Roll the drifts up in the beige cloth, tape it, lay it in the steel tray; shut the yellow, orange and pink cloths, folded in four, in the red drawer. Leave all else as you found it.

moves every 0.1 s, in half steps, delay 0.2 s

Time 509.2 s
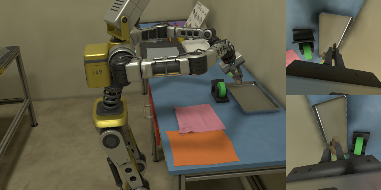C526 R613670631549584524415552491016e546619558 L612671671550578463585449509009e520630723

R523544502 L525542502
R514550502 L516546501
R507554501 L510550502499500498500e507520486
R504552500 L507548501e506516489
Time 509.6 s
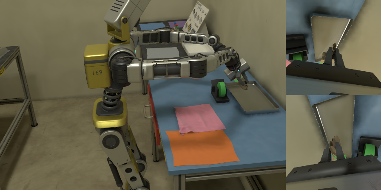C526 R621680631551582524417555491016e546627564 L620682671553576462584447509009e523637717

R504544500 L504542500
R503534501 L504532500
R501524502 L503522501
R500512500 L503510501
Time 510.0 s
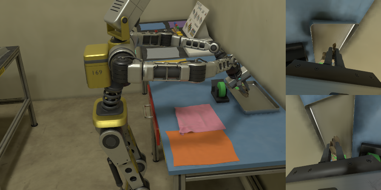C526 R622689631551582524417555491016e546631565 L621691671553576462584446509009e524640715

hold
hold
hold
R498498501
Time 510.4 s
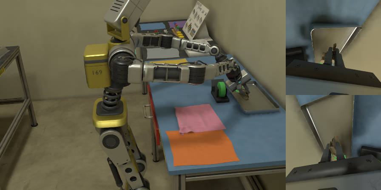C526 R623693631551582524417555491016e546633566 L622694671553576462584446509009e524641713

hold
hold
R498498501500498500500
hold
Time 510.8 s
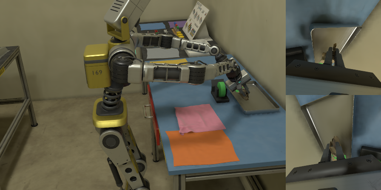C526 R623693631551582524417555491016e546633567 L622694671553576462584446509008e524641713

L500498500500500500500
hold
hold
hold
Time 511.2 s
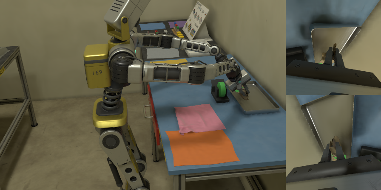C526 R623693632551582525417555491016e546633566 L622694671553576462584446509008e524641713

hold
hold
hold
R500500500 L500500500
R500504500 L500504500
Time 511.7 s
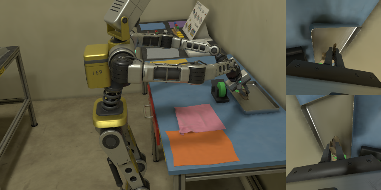C526 R623693632551582525417555491016e546633566 L622694671553576462584446509008e524641713

R500508500 L502508499
R502512499 L503510501
R504514500 L504512500
R503514501 L504514500
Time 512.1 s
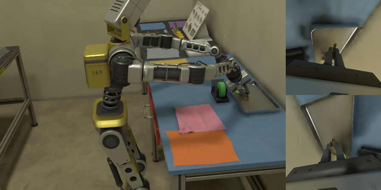C526 R623694631551582525417555491016e546634567 L622695671553576462584446509008e525642713

R503514501 L504514500
R504516500 L504514500
R504518500 L504514498
R507516501 L506512499500500500504
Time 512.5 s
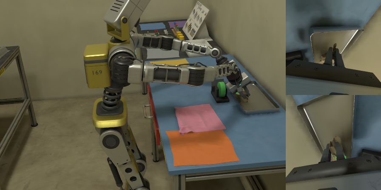C526 R624697632551582525417555491016e545636568 L623698671553576462584446509008e525644711

R509512500 L511510499
R509510500 L511508499
R510510502 L511508499
R507510501 L511506499
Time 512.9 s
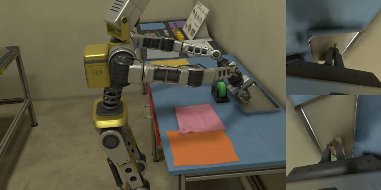C526 R625700632551582525417555491016e545638571 L624700671553576462584446509007e526645709

R504512500 L509504500500500500504
R504512498498500501504
R501506497
hold
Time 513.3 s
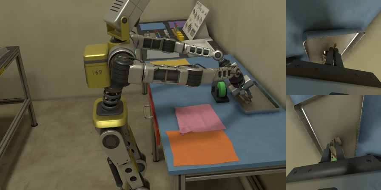C526 R627701632551582525417555491016e544640575 L626702671553576462584446509005e528646705

hold
hold
hold
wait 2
L503502501
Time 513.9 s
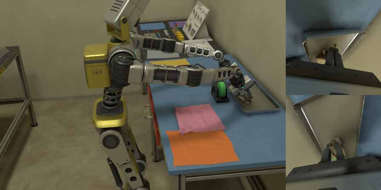C526 R627701632552582525417555491015e544640575 L626702671553576462584446509005e528646705

hold
hold
hold
hold
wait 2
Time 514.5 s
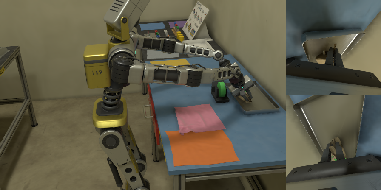C526 R627701632552582525417555491015e544640575 L626702671553576462584446509005e528646705

R503508496
R507510497 L503504501
R512512497497500499500 L504508500
R513514499 L504510500
R510516498 L504506500
R508518498 L504506500
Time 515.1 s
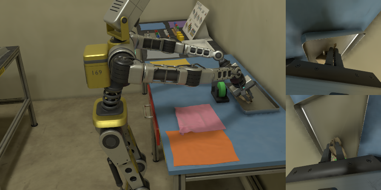C526 R629701632552582525417556491015e543640578 L627703671553576462584446509005e528647704

R505518496498500501500
hold
R498516496498500501500
hold
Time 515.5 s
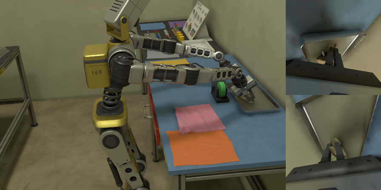C526 R631701633553581525418556491015e542641582 L627703671553576462584446509005e528647703

hold
hold
hold
R500514496496500502490 L503500501500500500509
R500512496496500502507 L504500500500500500510
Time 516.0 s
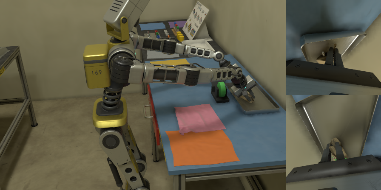C526 R631701633553581526418557491015e542641581 L627703671553576462584446509005e528647703

R502510495 L504500500500500500505
R503506496498502501510 L504502500
R504502498500502500505 L504500500500500500505
R504494500500500500503 L504496500500500500511
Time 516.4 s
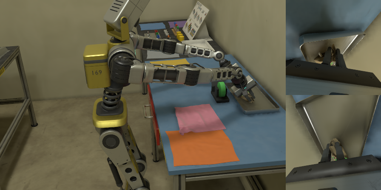C526 R631701632553581525418556490016e542641581 L627703672553576462584446509010e529647703

R504490498 L502498499
R503490501500500500506 L502498499500500500505
R503492501
R502494499500500500503 L502500499500500500503
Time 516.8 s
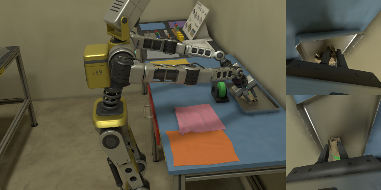C526 R631701632552581525418556491029e542641582 L628703672553576462584446509021e529646702

R502494499 L503498501
L502500499
hold
L502500499
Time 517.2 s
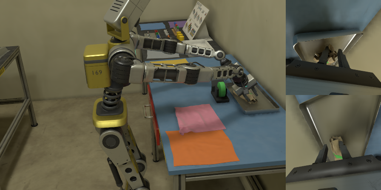C526 R632699632553581525418556491038e542640582 L629702672553576462584446509028e529646701

R500500500
hold
hold
R500492500 L498494501
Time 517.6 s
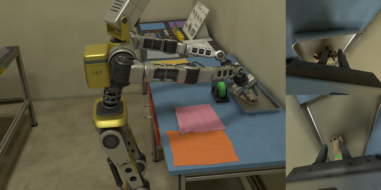C526 R632699632553581525418556491038e542640582 L629702672553576462584446509028e530646701

R497484499500500500503 L497490504500500500503
R496478495 L495484504
R494474496 L495482503
R495472498 L495480504
R495472498e509476481 L494480505
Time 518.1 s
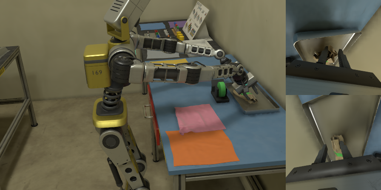C526 R631696632553581525418556491041e544637577 L628699672553576462584446509031e529645704

R494472496 L494480505
R494472496500500500503 L495482504500500500503
R496478497 L497484504
R497484499 L497488504
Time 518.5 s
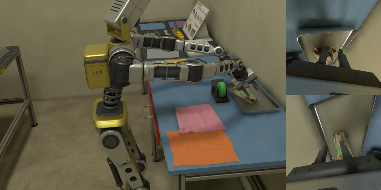C526 R630689631553581525418556491041e545633573 L627695673553576462584446509034e528643707

R497492499
hold
hold
hold
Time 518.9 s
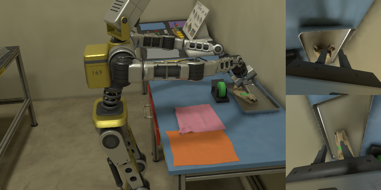C526 R629686631553581525418556491044e546631571 L626693674553576462584446509034e527642708

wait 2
L497496508499496503497
L495492518496490506492
L493488528496484506500e494482520
L490488531495482509495
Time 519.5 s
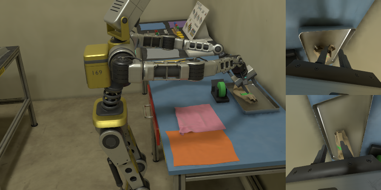C526 R629687631553581525418556491044e546631571 L626693675553576463584447511026e527642709

L490490522494476511500
L490496511493470514495
L492496502492468515500
L492496502492468515495
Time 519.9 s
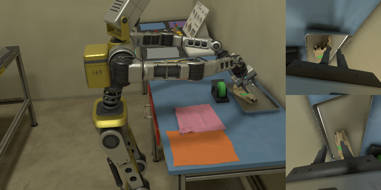C526 R629686631553581525418556491044e546631571 L624691680553579468585454527016e525638713

L491498500492466515500
L491498500492466515497
L491498500492466515500
L490498498490466516493
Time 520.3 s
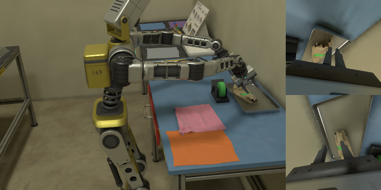C526 R629687631553581525418556491044e546631571 L623690680551582475581464547011e526636713

L490498498490466516500
L493498499492466515500
L492500497492466515500
L491504495492466515500e511488486
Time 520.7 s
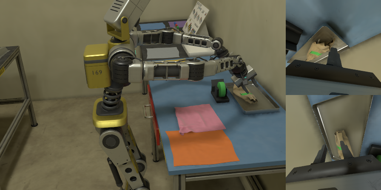C526 R629687631553581525418556491044e546631571 L621690680547586481569477568000e527634712

L494506496492468515500
L495506494492468515500
L495508494492466515500
L495508494492466515500
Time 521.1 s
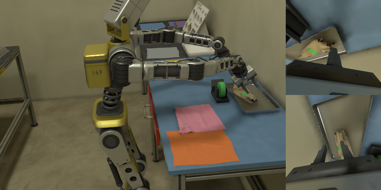C526 R629686631553581525418556491044e546631571 L619690679540591487550490586000e529632708

L495508494492466515500
L494508492492466515500
L494508492492466515500
L494508492490468516500
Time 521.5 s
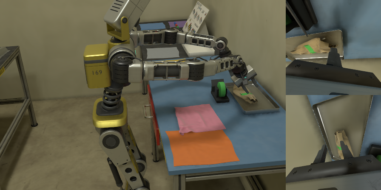C526 R629686631553581525418556491044e546631571 L618692677533594491527500596000e532633703

L494508492490468516500
L494508492492468515500
L496512491494472511500
L496518491495480509500
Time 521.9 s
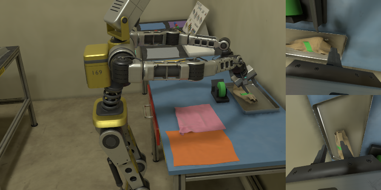C526 R629686631553581525418556491044e546631571 L616694676524597491502509600000e534633697

L497524493498490505500
L497528493499496503500
L497524495
L498516496
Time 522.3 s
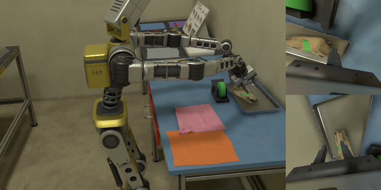C526 R629686631553581525418556491044e546631571 L616698674519598491488512599000e535636693

L499508498
hold
hold
hold
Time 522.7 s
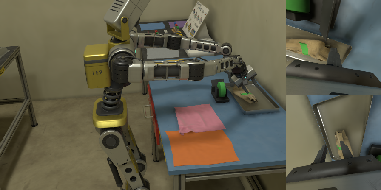C526 R629686631553581525418556491044e546631571 L615701673519598490488512599000e535637692

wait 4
L497504499
L497508499
L498512501
L499514498
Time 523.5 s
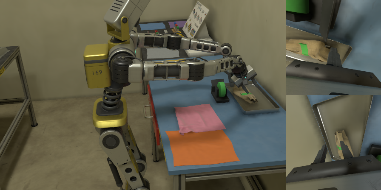C526 R629686631553581525418556491044e546631571 L615702673519598491488512599000e535637693

L498516496
L500514496
L503510492
L505506487
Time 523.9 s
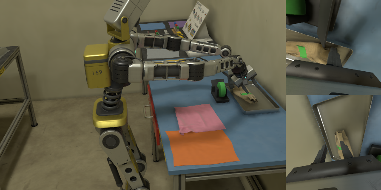C526 R629687631553581525418556491044e546631571 L615705673519598491488512599000e535639692

L505502487
L506500484
L506500484
L507500481
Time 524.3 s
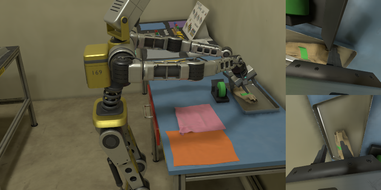C526 R629686631553581525418556491044e546631571 L616706670519598491488512599000e535639688

L507500486
L507500486
L505500491
L503500492
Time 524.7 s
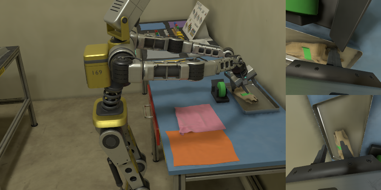C526 R629686631553581525418556491044e546631571 L617706667519598491488512599000e536639682

hold
hold
hold
hold
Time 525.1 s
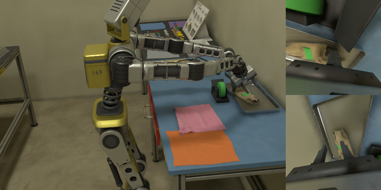C526 R629687631553581525418556491044e546631571 L617706666519598491488512599000e537639680

hold
hold
hold
hold
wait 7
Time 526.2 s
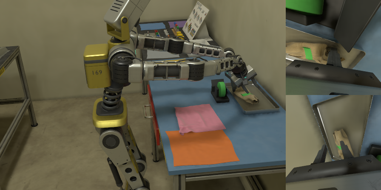C526 R629686631553581525418556491044e546631571 L617706666519598491488512599000e536639680

hold
hold
hold
hold
hold
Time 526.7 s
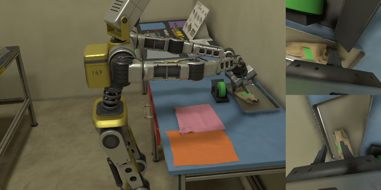C526 R629686631553581525418556491044e546631571 L617706666519598491488512599000e536639680

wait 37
L504500494499502498500
L506500489496504497500
L504500485496506497500
L505500487496506497500
hold
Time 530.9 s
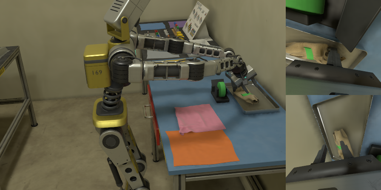C526 R629686631553581525418556491044e546631571 L618706664520597489490513599000e537639679

hold
hold
L500500500
hold
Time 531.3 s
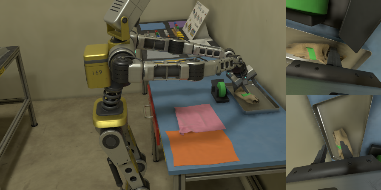C526 R629686631553581525418556491044e546631571 L619706663521597487492515599000e537639678

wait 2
L495500509503498501500
L491498519504496503500
L488492530504494503500
L487486533e497486554
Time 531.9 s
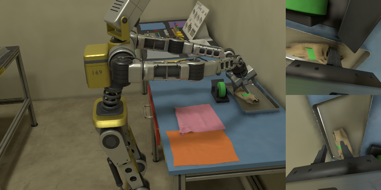C526 R629686631553581525418556491044e546631571 L618705665520597489491513599000e536639681

L488476530501498502500
L491468524
L493464514501500502500
L494460507
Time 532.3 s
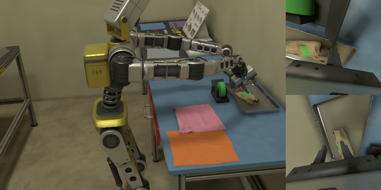C526 R629686631553581525418556491044e546631571 L615701671519598490489512599000e535636692

L494458501503502501500
L493458499503504501500
L495458498503504501500
L495458498503504501500
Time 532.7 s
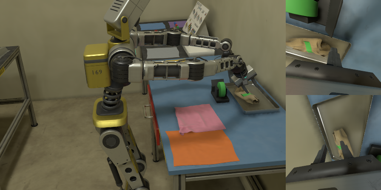C526 R629687631553581525418556491044e546631571 L614693672519598492490510599000e535633695

L495458498
L495460498503502501500
L496462497503504501500
L496466497
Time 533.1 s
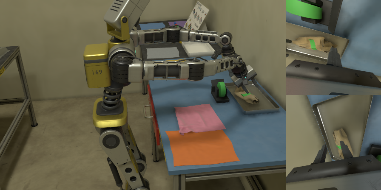C526 R629687631553581525418556491044e546631571 L613683671518598493492508599000e534627698

L496472497501502502500
L497480499
hold
hold
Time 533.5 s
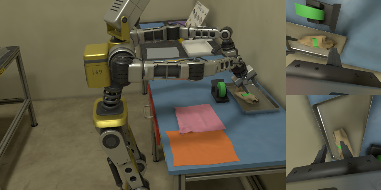C526 R629686631553581525418556491044e546631571 L612677671517598494494507600000e534624698

L500500500
hold
R499498498500502500500 L499498498
R490490489502508504500 L495496494
R481478478503516507497 L490492489498502501510
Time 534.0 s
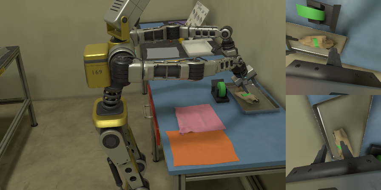C526 R629686631553581525418556491044e546631571 L612676671517598494494507600000e534624698

R471466467504526509500 L485488483496502502507
R464458461504530514500 L482484480496500502505
R460456457504532514500 L479484479496500502500
R458460458506534513500 L479484479496500502504e494486511
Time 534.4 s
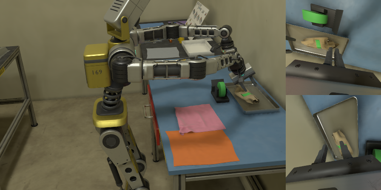C526 R624680624551584518414550507041e547625562 L609674667516598492495509599006e534623700

R453476465507534514500 L481486478495500503500e494488511
R448492474505532515497 L481484478495502503500e497492508
R446500479505532515500 L480486476495502503500e495496509
R443504478505534515500 L480488476496500502504e498494505
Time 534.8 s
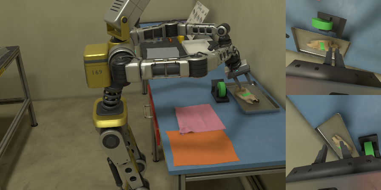C526 R614674617546588510414541530038e546620553 L605671663515598488495513599009e533621702

R445500477506534513500 L481492474496500502500
R445502477504532514500e493488477 L483498473
R446500479505532515500 L483500473
R444502480505534515497 L482500471498500501505
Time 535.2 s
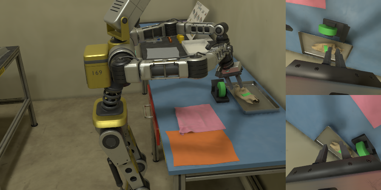C526 R603675613540592504420533550038e545619549 L601669658514598486495515599013e532620703

R444502480506534513500 L482498471496500502500
R444502480506532513500 L482500471
R443502478505532515500 L482502471499500503500
R442502481505534515500 L482502471497500504505
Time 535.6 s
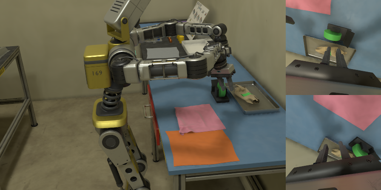C526 R590675607530595499434522572035e543617543 L597669651513598485495516599018e532621703

R439504482506532513500 L482500471
R433508485506530513500 L482500471498502501503
R427512486504530514500e492498477 L482500471498502501500
R422516488503528512500 L483500473
